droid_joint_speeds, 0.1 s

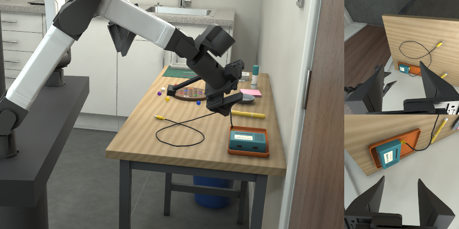R joints 11 34 82 14 75 40, 604 -118 147, 67 40 -62, 11 78 62, 70. L joints 39 -2 96 56 86 37, 308 49 243, 35 -37 -86, 13 93 -35, 75. Camera 405 -1341 531, 4 94 -33, 100 -3 5

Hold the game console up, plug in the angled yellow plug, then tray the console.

[0.00, 0.00, 0.01, 0.07, 0.00, 0.00, 0.07, 0.00, 0.00, 0.00, 0.00, 0.00, 0.00, 0.00]
